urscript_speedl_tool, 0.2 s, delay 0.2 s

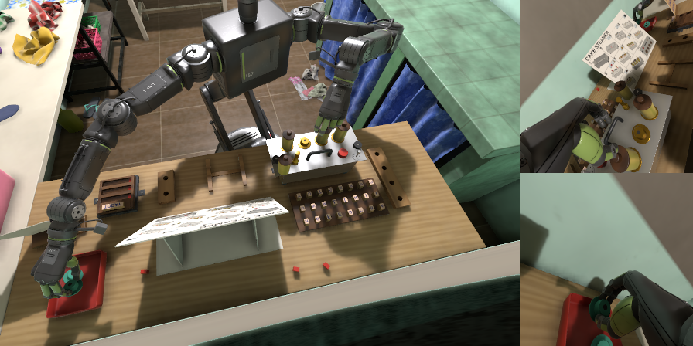R -529 751 40, -9 91 -42, -15 -42 -89, 23, tips 14 25 124, 24 63 125, 6 63 125, -10 43 56, -22 42 51. L 205 616 506, 0 100 1, 37 -1 93, 36, tips 15 -22 125, 24 -72 125, 7 -73 125, -10 -40 66, -22 -39 60. Base. Camera 1645, 1 88 47, 100 -1 0

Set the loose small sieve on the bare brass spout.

speedl(in_tool([0.000, 0.000, 0.000, 0.00, 0.00, 0.00]), a=5) # right
rq_move(232) # right
set_thumb([0.000, 0.000, 0.000]) # right
set_index([0.000, 0.000, 0.000]) # right
set_middle([0.000, 0.000, 0.000]) # right
set_ring([0.000, 0.000, 0.000]) # right
set_little([0.000, 0.000, 0.000]) # right
speedl(in_tool([-0.211, -0.010, 0.084, 0.04, 0.01, -0.54]), a=5) # left
rq_move(162) # left
set_thumb([0.000, 0.000, 0.000]) # left
set_index([0.000, 0.000, 0.000]) # left
set_middle([0.000, 0.000, 0.000]) # left
set_ring([0.000, 0.000, 0.000]) # left
set_little([0.000, 0.000, 0.000]) # left
set_base([0.000, 0.000, 0.00])
